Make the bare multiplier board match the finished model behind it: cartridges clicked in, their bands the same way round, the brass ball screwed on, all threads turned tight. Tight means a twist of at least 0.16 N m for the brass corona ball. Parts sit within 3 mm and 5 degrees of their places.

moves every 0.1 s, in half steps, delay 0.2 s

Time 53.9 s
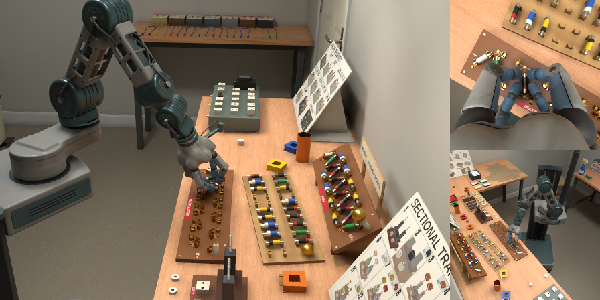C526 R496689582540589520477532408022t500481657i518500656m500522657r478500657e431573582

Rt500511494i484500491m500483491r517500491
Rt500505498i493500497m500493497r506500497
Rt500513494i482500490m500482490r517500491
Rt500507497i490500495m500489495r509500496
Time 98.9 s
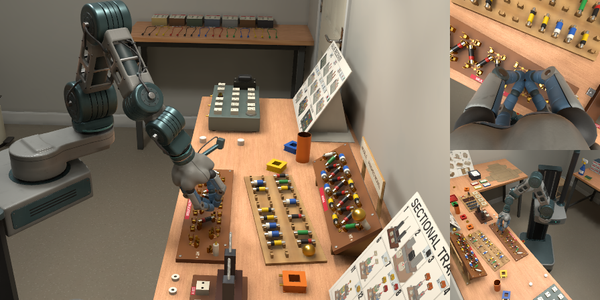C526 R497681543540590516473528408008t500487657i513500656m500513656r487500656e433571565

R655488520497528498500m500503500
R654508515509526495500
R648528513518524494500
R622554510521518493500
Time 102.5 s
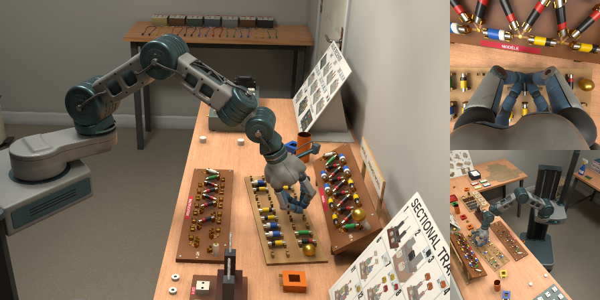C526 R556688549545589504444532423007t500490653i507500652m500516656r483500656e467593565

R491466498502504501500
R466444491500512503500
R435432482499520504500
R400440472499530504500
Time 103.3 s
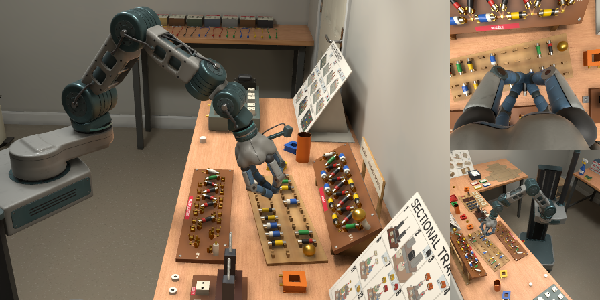C526 R531672543543590495426532441007t500490653i507500652m500516656r483500656e450578571

R362538462507540491500
R387562472504534488500
R422578479500526490500
R459570488501516496500
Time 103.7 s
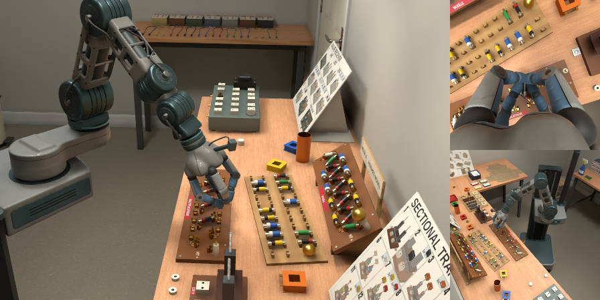C526 R502677534546588488415541468007t500490653i507500652m500516656r483500656e432570573

R482548496501508498500
R496526499
R500514500
hold
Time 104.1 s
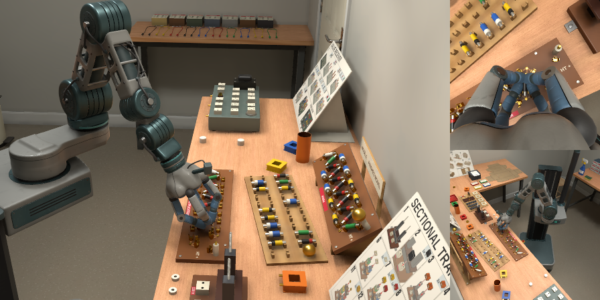C526 R494690532549586484414545477007t500490653i507500652m500516656r483500656e432573568

hold
hold
R499502502500502500500
R499506502500506500500
R499508502
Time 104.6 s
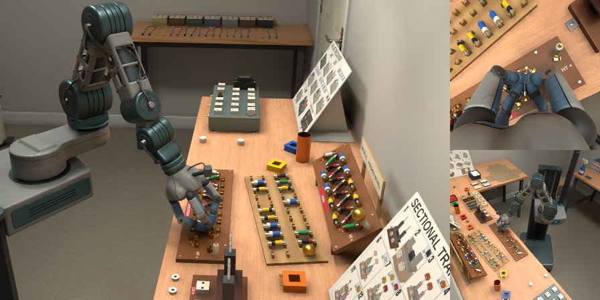C526 R494691532548586484413544477007t500490653i507500652m500516656r483500656e433574567

R499508502
R500510500
R500510500e502510497
R500510500e497510500
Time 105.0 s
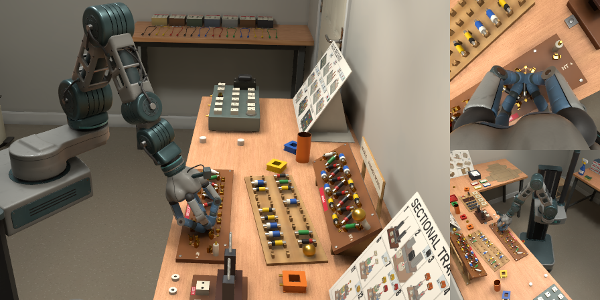C526 R494693532548586483413545479007t500490653i507500652m500516656r483500656e434575567

Rm499470479e501506498
hold
Rm499470479
Rt500510494i483500489m499476486r525500485
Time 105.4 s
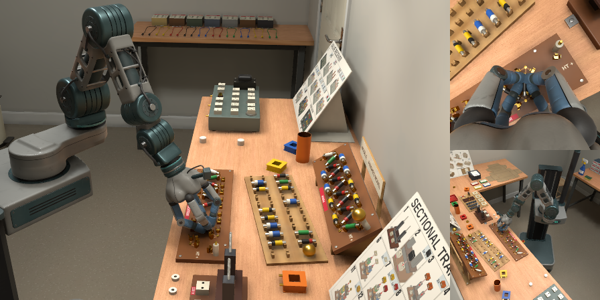C526 R494693532548586483413545479007t500490653i507500652m500516656r483500656e434575567

R499504502t500504498i494500497m500492496r509500496
R499500502t500499500i501500500m500501500r499500500
Rt500497500i503500500m500503500r497500500
R499500502t500496500i504500500m500504500r496500500
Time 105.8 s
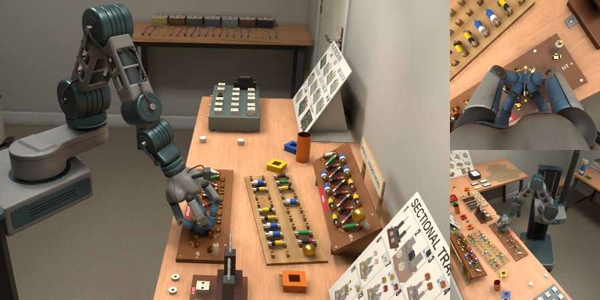C526 R494693532548586483413545479009t500489653i508500652m500517656r482500657e434575567

R498494503497498508500m500503499
R499484504492498514500
R502478504488498516500
R502478504488498516500t500497501i505500501m500501500
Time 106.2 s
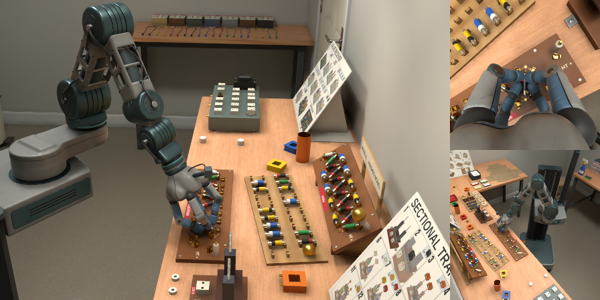C526 R493692533545587482412541477017t500485653i512500652m500521656r478500657e434575568

R500486503493500509500t500494502i508500503m500502501r499500500
R500494500t500493503i509500504m500503502r498500501
Rt500494503i508500504
Rt500501502i500500502m500497501r505500500
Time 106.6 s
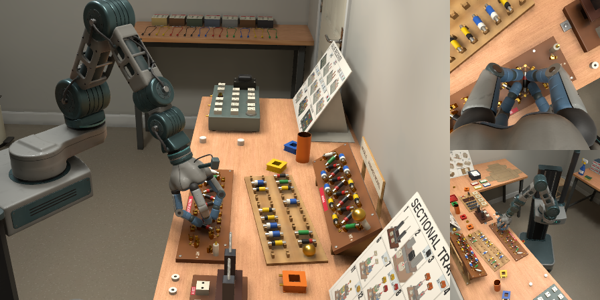C526 R493689533538589476409532474022t500481655i517500654m500522656r477500657e433573575

Rt500509501i491500501m500489500r512500500
Rt500511501m500488500
Rt500503499i495500498m500495498r505500498
Rt500511494i484500491m500483491r517500491
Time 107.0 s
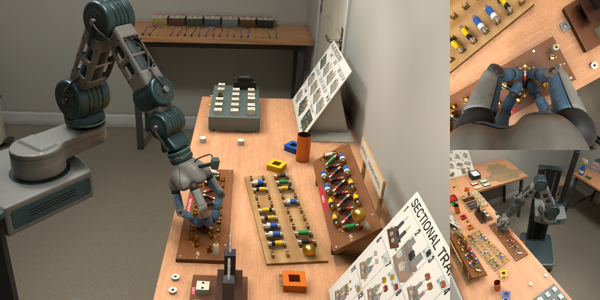C526 R493688533538589476409532475016t500483657i517500657m500518657r483500658e433573575

Rt500504498i495500498m500495498r505500498
Rt500512495i484500492m500483492r517500492
Rt500506498i492500497m500491496r509500496
Rt500501500i499500500m500498499r501500499
Rt500499501i502500502m500501501r498500501
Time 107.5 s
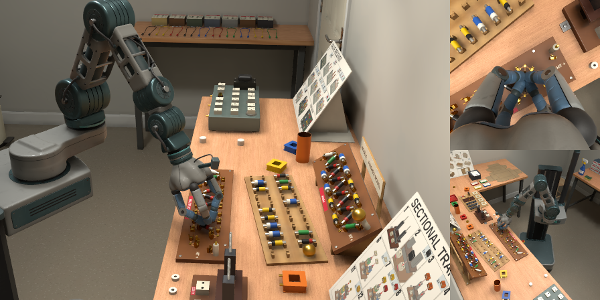C526 R493689533538589476409532475003t500489656i510500655m500511656r490500656e433573575

Rt500500499i500500499m500499499r501500499
Rt500501499i498500499m500497499r503500499
R500502500t500502499
R500506500
R500512500
R500514500t500502499
R501518498r503500499
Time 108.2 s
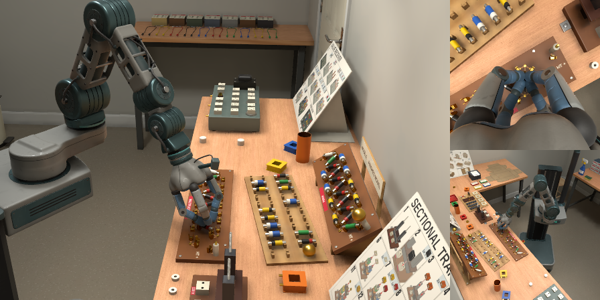C526 R493689533538589476409532475006t500487657i511500656m500512657r489500657e434573574

R501524498
R501528498
hold
hold
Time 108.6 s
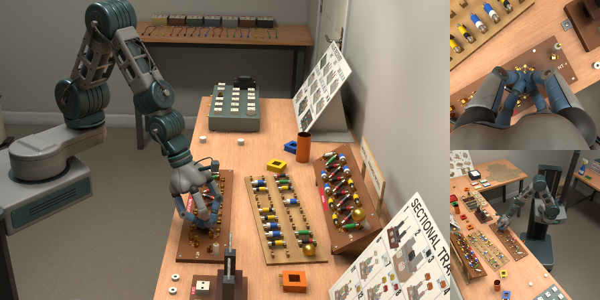C526 R493691533538589476409532474006t500488657i511500656m500513657r489500656e435574573

R501506498
R502488501
R510450513502496501500t500499500i501500500m500500499r499500500
R524418531503490500500t500493501i508500501m500507501r492500501
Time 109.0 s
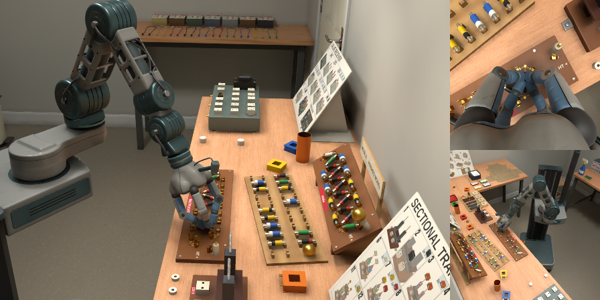C526 R493691533538589476409532474006t500488657i511500656m500513657r489500656e435574573

R550424562513482500500t500489501i512500501m500511501r488500501
R576446594520474501500i511500501r489500501
R588468608521470499500
R589482616515466497500m500503500
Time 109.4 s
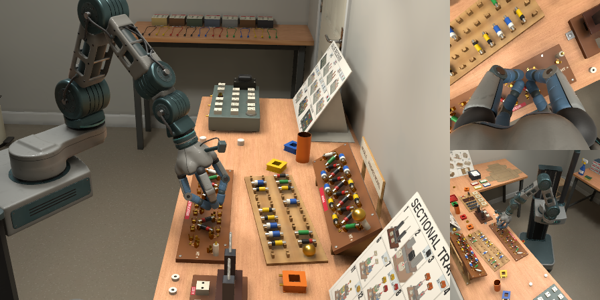C526 R499678540540590483411533469017t500482657i517500657m500517657r483500657e429569580

R591492618505466497500
R592498619494468498500
R589504619488470499500
R589508619488470496500
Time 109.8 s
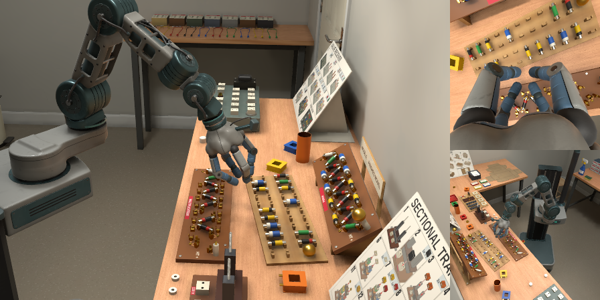C526 R516673562542591500419537455028t500476658i524500657m500523658r477500658e436571583

R589518616489472494500
R587532609491476493500
R574550594492480494500
R555562572494484495500
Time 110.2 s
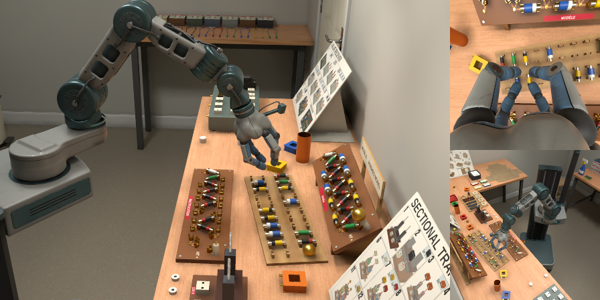C526 R538675590542590503433534434029t500476658i524500657m500524658r476500658e448578592

R533556539497490495500
R514542514498496496500
R503522500
hold
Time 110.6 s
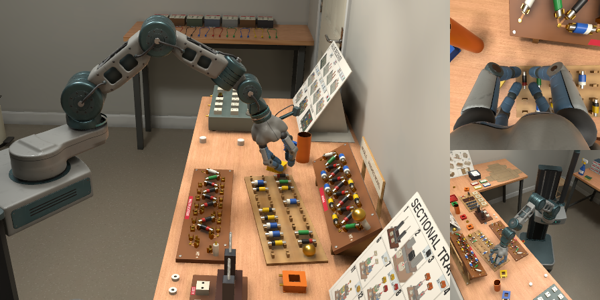C526 R550686606544590504443532424029t500476658i524500657m500524658r476500658e460589598

hold
hold
hold
hold
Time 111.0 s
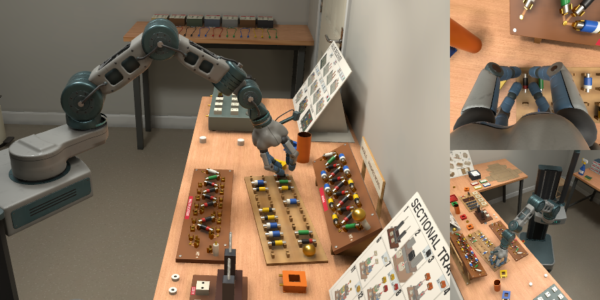C526 R551689606545589504443532424029t500476658i524500657m500524658r476500658e461591599

R503514500500498500500
R504528498500496500500
R504530498
R500524500
R499514502
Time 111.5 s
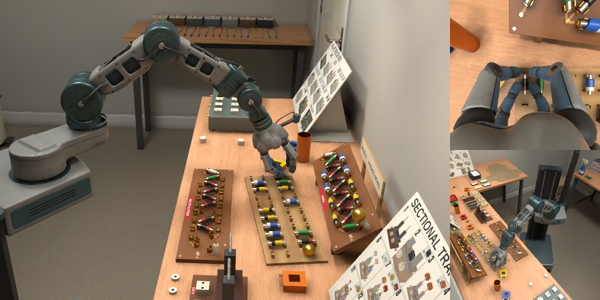C526 R551692606545589504444532423029t500476658i524500657m500524658r476500658e462593598

R499506502
Rr499500500
Rt500506499i495500500m500496500r504500500
hold
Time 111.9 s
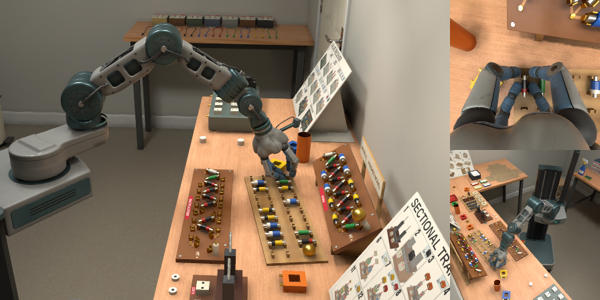C526 R551695606545589505445532423028t500476658i524500657m500523657r477500657e464594598

Ri495500500m500496501
Rt500504500i495500500m500501500r499500500
Rt500499500i499500499m500499499r501500499
Rt500505497i491500495m500491495r510500495
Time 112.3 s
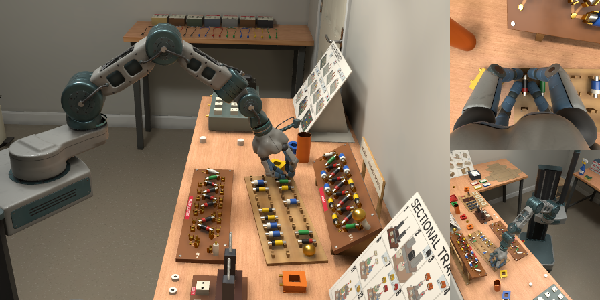C526 R551695606545589505445532423019t500482657i520500657m500520657r480500657e464594598

Rt500512493i480500488m500479489r522500489
Rt500520488i470500480m500468480r532500480
Rt500517489i474500481m500467478r533500478
Rt500513491i478500484
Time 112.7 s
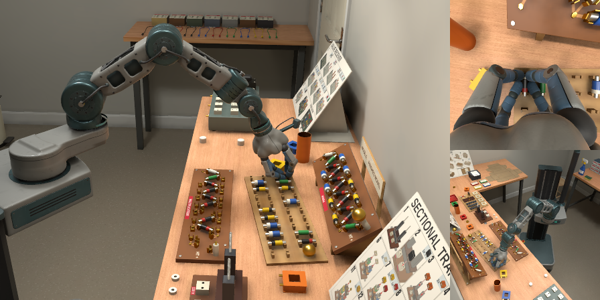C526 R551695606545589505445532423015t500485655i514500655m500519656r481500656e464594598

R500500500m500469479
R500490500
R500478500
R500468500
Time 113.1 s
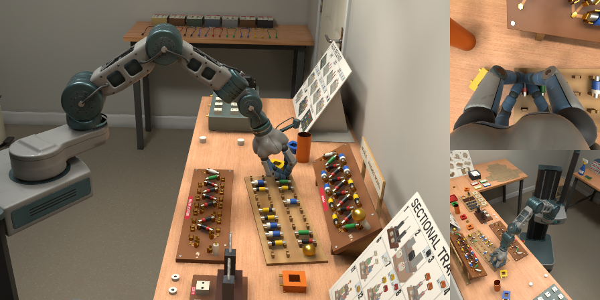C526 R551695606545589505445532423007t500490652i507500652m500516656r483500656e464594598

R500466500
R500478500
R500492500
hold
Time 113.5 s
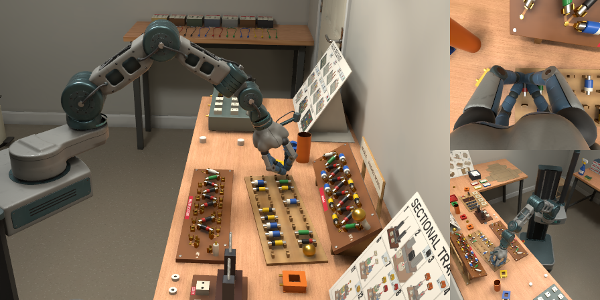C526 R551689606545589505445532423007t500490652i507500651m500516656r483500656e462591598

hold
R500484497e490500503
R495466491500498500500e482486496
R476446469497494500500
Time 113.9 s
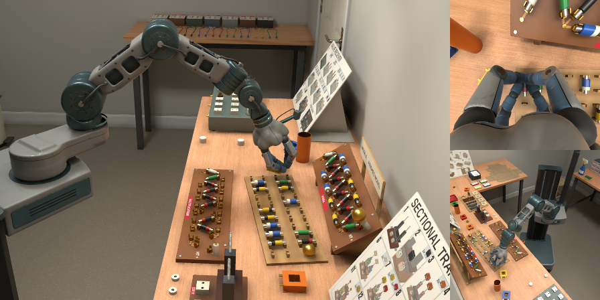C526 R551688606545589505444532423007t500490652i507500651m500516656r483500656e461591598

R457440438493492502500
R438446408490490503500
R422460390489488504500
R416476377489486504500
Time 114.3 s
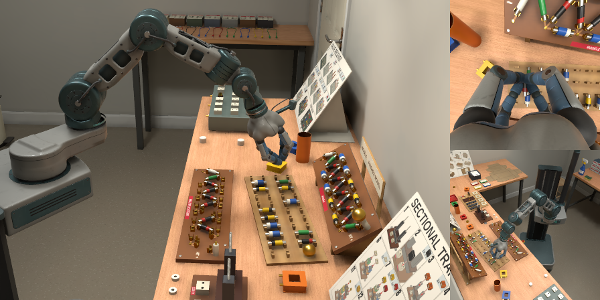C526 R545677597545589504448529420007t500490652i507500651m500516656r483500656e454584595

R414488373489484504500
R413496375490482503500
R411502374492480501500
R412508372499480502500
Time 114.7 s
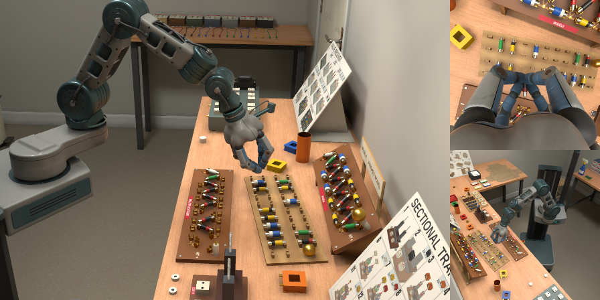C526 R527672571543590501457522413007t500490652i507500651m500516656r483500656e442574586

R414514373507478501500
R416526375516478500500
R419538380520480498500e507526381
R431556400520482498500
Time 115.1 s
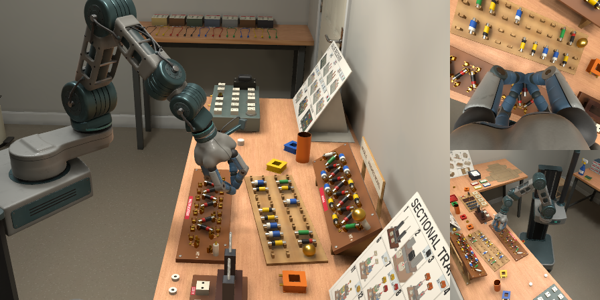C526 R508674545543590509471523407007t500490652i507500651m500516656r483500656e435570572

R447570425514486498500
R471562456508492499500
R488546483
R497526498500498500500
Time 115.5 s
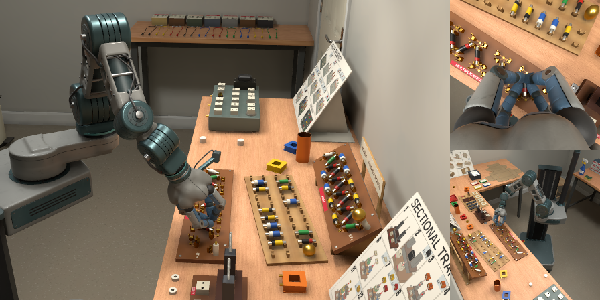C526 R495686526542587525483535408007t500490652i507500651m500516656r483500656e436576548

R500514500
R500506497
Rm499469479
Rm499469479r532499478
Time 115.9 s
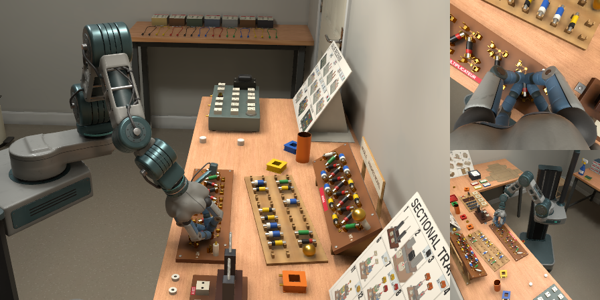C526 R494691525542587526484535408007t500490652i507500651m500516656r483500656e438580542

Rm499469479r532499478
R500500500500502500500m499469479r532499478
R499502502500508500500m499469479r532499478
R497504500500514500500m499469479r532499478
R498506499m499469479r532499478
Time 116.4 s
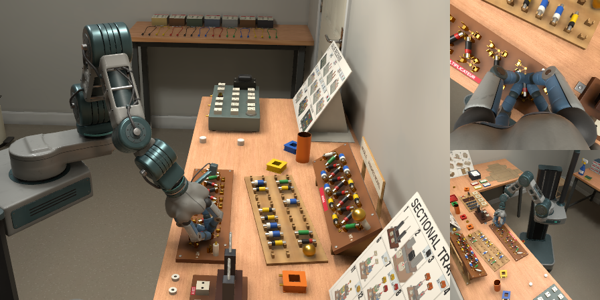C526 R494692525543587525483535408007t500490652i507500651m500516656r483500656e438580542

R500508500m499469479r532499478
R500510500m499469479r532499478
R500510500r532499478
Rr532499478
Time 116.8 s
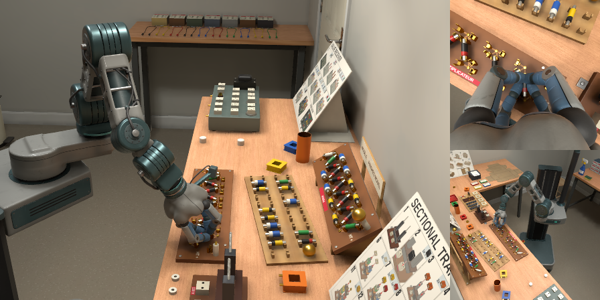C526 R494693525544587523478535409007t500490652i507500651m500516656r483500656e438580542

R500508500m499470480r532499478
Rm499470480r532499478
Rm499470480r532499478
R500506500m499470480r532499478
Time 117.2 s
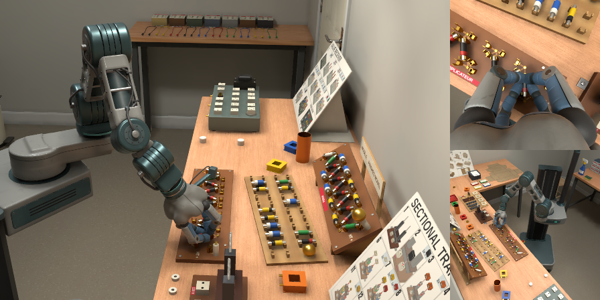C526 R494693525544587523478535409007t500490652i507500651m500516656r483500656e438581542

R500500500m499470480r532499478
R500492500m499470480r532499478
R500490500500500500500m499470480r532499478
R502490501m499469479r532499478
hold
R502502501
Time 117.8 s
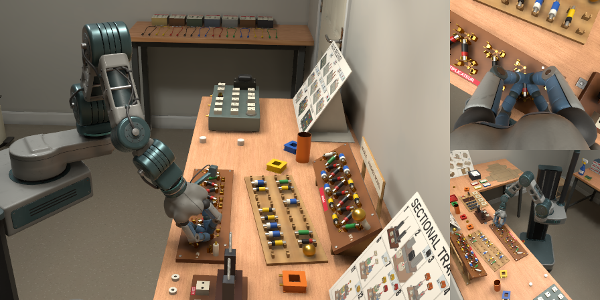C526 R494692525544587523478535409007t500490652i507500651m500516656r483500656e437580542

R500506500
R498508499
R500510500
R500510500
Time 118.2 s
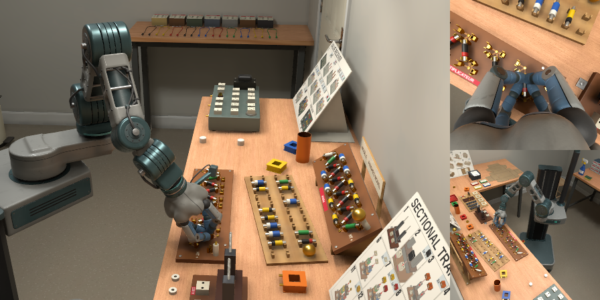C526 R494693525544587523478535409007t500490652i507500651m500516656r483500656e437580542

R500510500
hold
hold
R500504500t500510494i484500489m500476485r525500485
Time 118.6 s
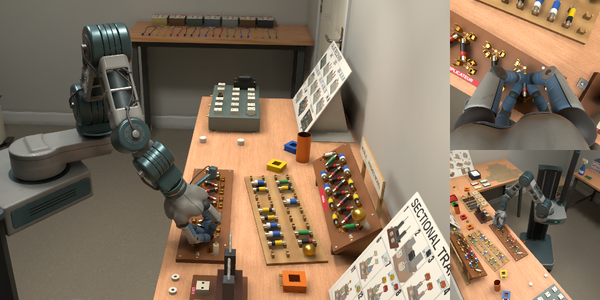C526 R494693525544587523478535409007t500490652i507500651m500516656r483500656e438581542

R500500500t500504498i494500497m500491496r509500496
R500498500t500499500i501500500m500501500r499500500
R500496500t500497500i503500500m500503500r497500500
R498484499496500505500t500496500i504500500m500504500r496500500
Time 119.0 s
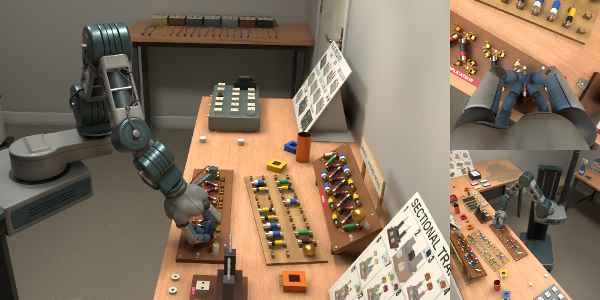C526 R494693525544587523478535409009t500489653i508500652m500517656r482500656e438580542

R498470499495498509500m500503499r497500499
R499474502497498508500
R500490500t500496502i506500502m500502500r499500500
Rt500493503i509500504m500503501r498500501
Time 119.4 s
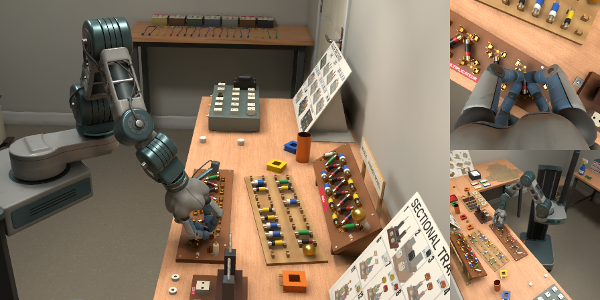C526 R493689525540589521477532408017t500485653i512500652m500521656r478500656e437578545

Rt500498504i504500505m500498502r503500502
Rt500506503i496500504m500491501r509500501
Rt500509502i493500502m500490501r511500501
Rt500505500i496500501m500495500r505500500
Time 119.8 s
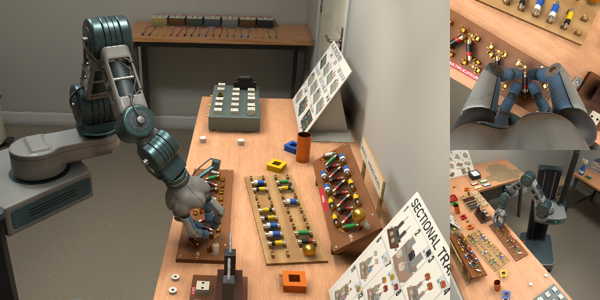C526 R493689525540589521477532408023t500480657i518500656m500522657r478500657e437577546

Rt500503500i497500500m500495500r505500500
Rt500506497i492500496m500492496r508500496
Rt500501500i498500500m500497500r503500500
R500506500
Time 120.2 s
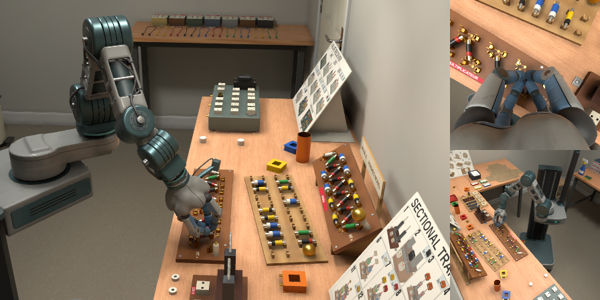C526 R493689525540589521477532408007t500488658i513500658m500514657r486500658e437577546

R500512500
R500516500
R500516500
R500522500r502500499
